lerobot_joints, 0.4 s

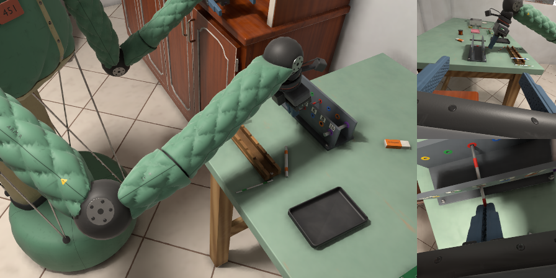R joints 59 12 -60 90 -127 90 13, 825 152 852, 22 27 -94, 77 -64 0, 3. L joints -3 14 42 129 93 -81 129, 552 455 951, 72 -69 -7, -69 -71 -12, 110. Torso joints 613. Camera 877 -601 1526, -25 63 -74, 93 37 0
{"right_j1.pos": 59.1, "right_j2.pos": 12.0, "right_j3.pos": -60.2, "right_j4.pos": 90.5, "right_j5.pos": -127.1, "right_j6.pos": 89.9, "right_j7.pos": 13.2, "right_grip.pos": 3, "left_j1.pos": -2.9, "left_j2.pos": 14.2, "left_j3.pos": 42.0, "left_j4.pos": 128.9, "left_j5.pos": 93.1, "left_j6.pos": -81.1, "left_j7.pos": 129.3, "left_grip.pos": 100, "t1.pos": 612.9}

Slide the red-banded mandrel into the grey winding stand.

{"right_j1.pos": 59.4, "right_j2.pos": 11.5, "right_j3.pos": -60.3, "right_j4.pos": 89.6, "right_j5.pos": -127.2, "right_j6.pos": 89.6, "right_j7.pos": 12.8, "right_grip.pos": 0, "left_j1.pos": -2.9, "left_j2.pos": 14.2, "left_j3.pos": 42.0, "left_j4.pos": 128.8, "left_j5.pos": 93.1, "left_j6.pos": -81.1, "left_j7.pos": 129.3, "left_grip.pos": 100, "t1.pos": 613.0}
